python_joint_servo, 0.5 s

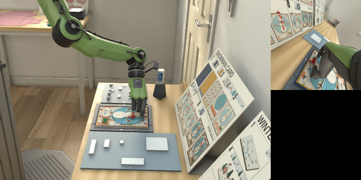R joints 1 34 64 -86 120, 290 -549 19, -1 -5 -100, -60 -80 5, 18, tips 17 23 107, 17 69 108, 6 44 68, -10 42 60. Torso joints 854. Base. Camera -407 -1331 645, 58 68 -45, 77 -64 2
arm.servo_j([0.012, 0.598, 1.111, -1.503, 2.088])
arm.gripper.move(0.018)
arm.move_thumb(0.017, 0.023, 0.107)
arm.move_index(0.017, 0.069, 0.108)
arm.move_middle(0.006, 0.044, 0.068)
arm.move_ring(-0.010, 0.042, 0.060)
torso.move(0.854)
base.move(0.000, 0.000, 0.000)

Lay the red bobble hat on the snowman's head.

arm.servo_j([0.015, 0.597, 1.108, -1.502, 2.087])
arm.gripper.move(0.016)
arm.move_thumb(0.016, 0.024, 0.106)
arm.move_index(0.017, 0.065, 0.107)
arm.move_middle(0.006, 0.043, 0.068)
arm.move_ring(-0.010, 0.042, 0.061)
